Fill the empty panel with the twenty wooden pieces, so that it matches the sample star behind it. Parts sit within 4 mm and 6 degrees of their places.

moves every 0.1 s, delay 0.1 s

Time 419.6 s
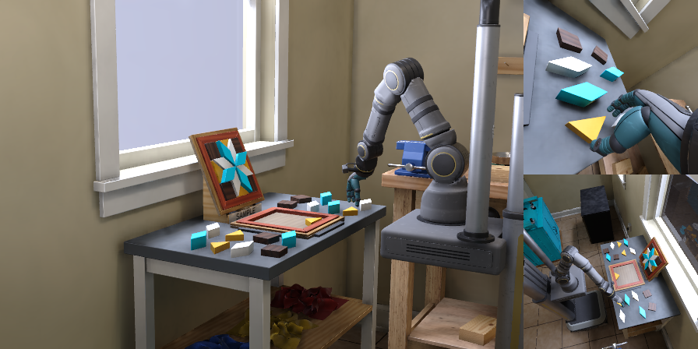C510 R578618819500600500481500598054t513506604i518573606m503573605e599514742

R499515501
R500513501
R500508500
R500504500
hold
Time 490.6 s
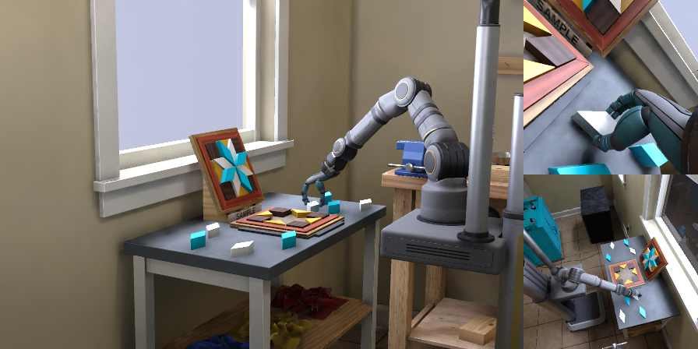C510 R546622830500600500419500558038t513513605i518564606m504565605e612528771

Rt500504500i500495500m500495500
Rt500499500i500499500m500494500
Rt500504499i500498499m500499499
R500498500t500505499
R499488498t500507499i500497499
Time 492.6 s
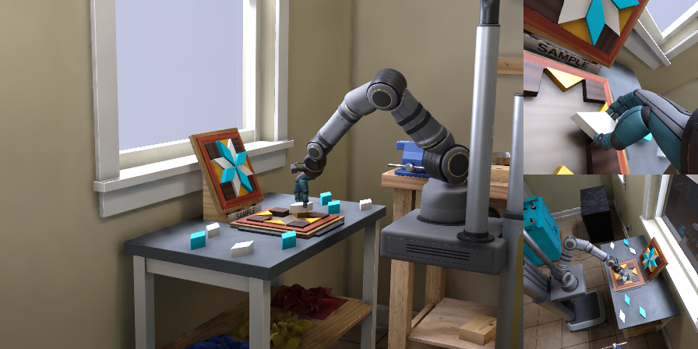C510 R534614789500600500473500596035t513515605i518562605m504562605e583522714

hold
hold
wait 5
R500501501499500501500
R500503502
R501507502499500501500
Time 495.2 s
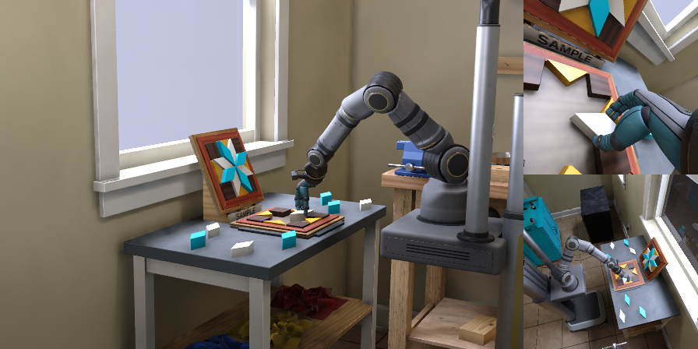C510 R535618791499600498472501596043t513511605i518566605m503567605e582523717

R529485525502494499500t500498500i500503500m500503500
R539490535501491499500i500502500
R546496541500490500500
R547498541500490500500
R544499538500491500500
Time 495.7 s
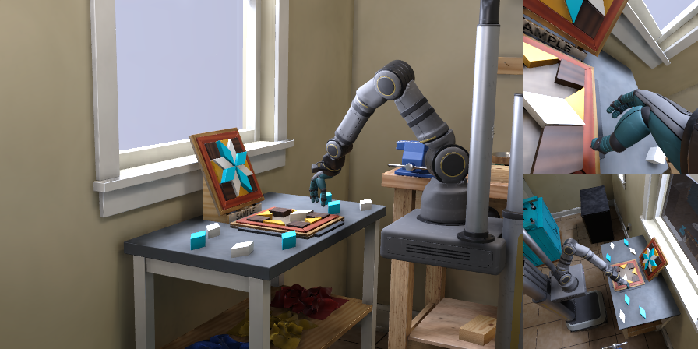C510 R552614806500600500460500592048t513508605i518569605m503570605e594514733

R539499534500492500500
R536499532500492500500
R536499532500493500500
R536499532500493500500
R538500534500492500500
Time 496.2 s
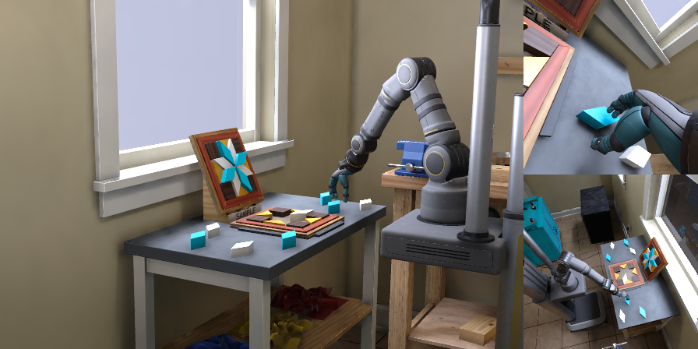C510 R569614820501600500448500586048t513508605i518569605m503570605e613512751

R542500537500491501500e553512532
R544500539500491501500e553516529
R542500537500492501500
R535502531500493500500
R526506522500495500500
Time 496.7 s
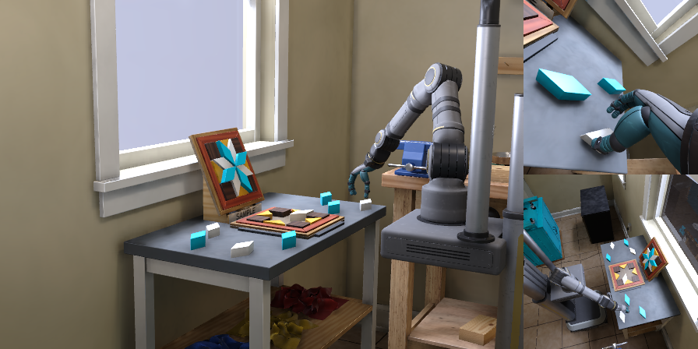C510 R587614837500600500437500578048t513508605i518569605m503570605e634519764

R515506513500497500500
R507504506
hold
hold
hold
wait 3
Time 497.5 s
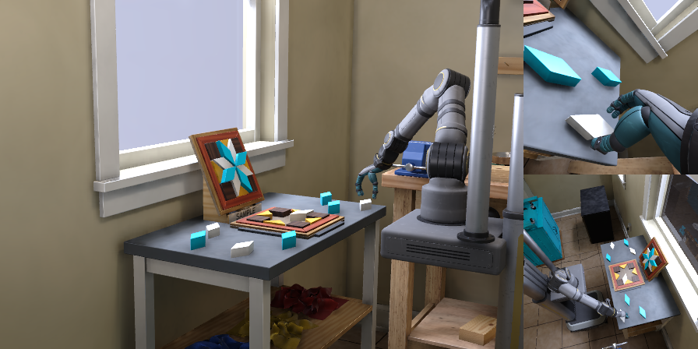C510 R591616840500600500435500576048t513508605i518569605m503570605e638522766

hold
R499500500
R498500500
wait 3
R499506500500499501500
R497512500500498501500
R497515500
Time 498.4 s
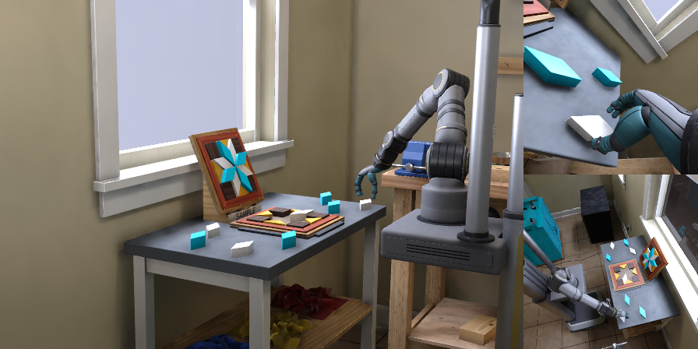C510 R591617840500600500435500576048t513508605i518569605m503570605e639523768

R498513500
R499508500
hold
hold
R500500500
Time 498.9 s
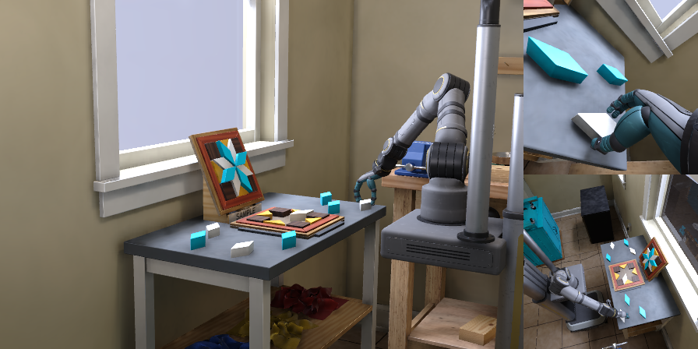C510 R590622840499600500434499575048t513508605i518569605m503570605e639525770

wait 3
Rt500505500i500495500m500495500
hold
Ri500495500m500495500
Rt500504500i500495500m500495500
Rt500504500i500496500m500495500
Rt500504500i500495500m500495500
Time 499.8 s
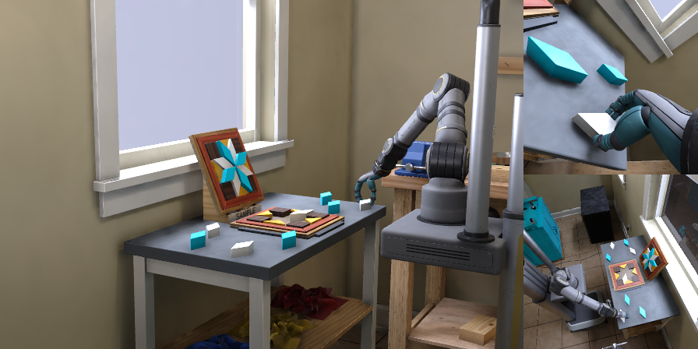C510 R590622840499600500434499575036t513514605i518563605m504563605e639525770

Rt500502500i500499500m500499500
Rt500505499i500499500
R499493499
R498480499500499499500t500506499i500497499m500498499
R491470491500495499500m500497499
R479469478499489499500
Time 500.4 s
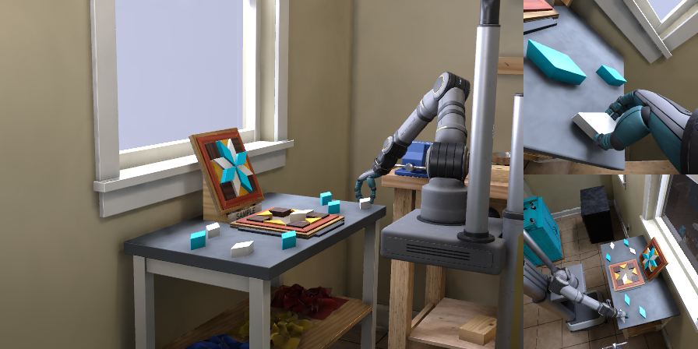C510 R589616839500600500433500574035t513515605i518562605m503562605e639522767

R469477465499484500500
R462487458500480500500
R460495456500479500500
R459499455499478500500
R459500455499478500500
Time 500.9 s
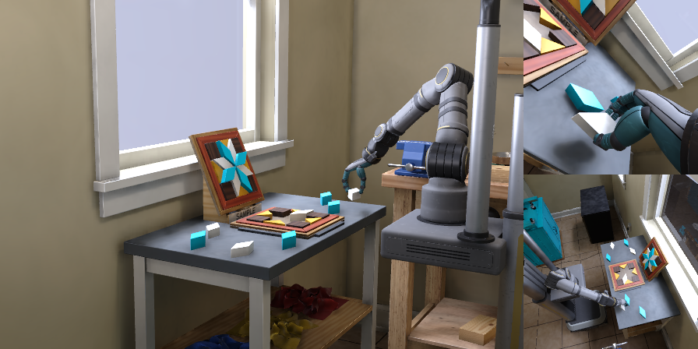C510 R575610823501600500416500554035t513515605i518562605m503562605e638518761

R459500455499478500500
R459500455500478500500
R459500455500478501500
R459500455500478501500
R459500455499478500500
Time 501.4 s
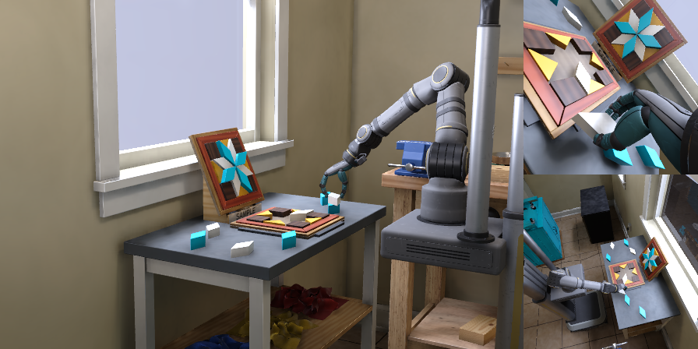C510 R556610802500600501402500521035t513515605i518562605m503562605e635518763

R459500455499478500500
R459500455499478500500
R461500457500479500500
R464501460500481500500
R470503466500484501500
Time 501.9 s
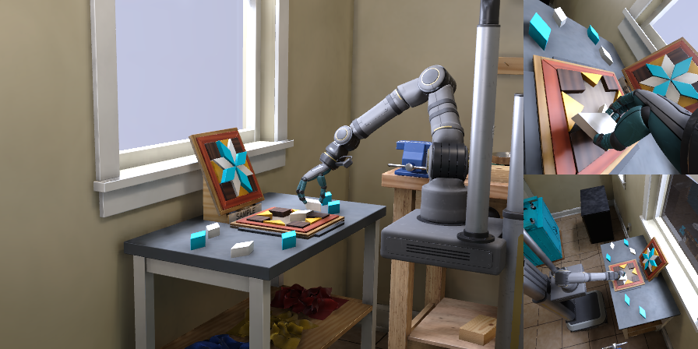C510 R538610781501600500401501487035t513515605i518562605m503562605e624521767

R477505475500488501500
R486505485500492500500
R493503493
hold
R500500500
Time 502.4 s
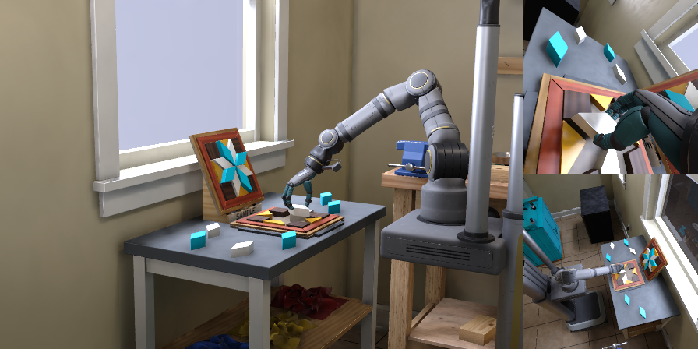C510 R530612772501600501404501472035t513515605i518562605m503562605e619523769

hold
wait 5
R501501500499500501500
R502503499
R501506500499500501500
R500509500
